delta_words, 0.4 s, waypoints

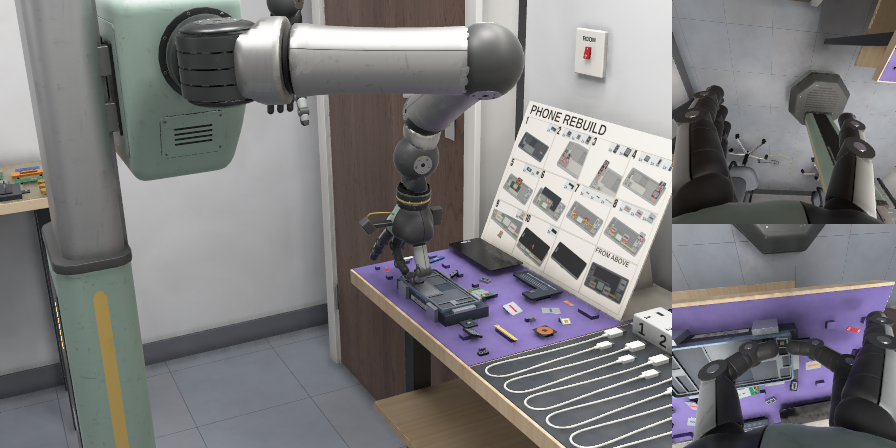R 102 605 1381, -7 99 12, -39 -13 91, 7, tips 0 -15 129, 23 92 138, 0 10 130, -23 92 138. L -112 377 1776, 0 100 0, 40 0 -92, 126, tips 0 76 145, 23 -74 147, 0 -74 147, -23 -74 147. Base. Camera 632, -2 34 94, 100 4 0

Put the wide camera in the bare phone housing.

R down 1 tipaway 1 close 3t500501499i500500500m500499500r500500500 L right 0 tipaway 0 B500500500
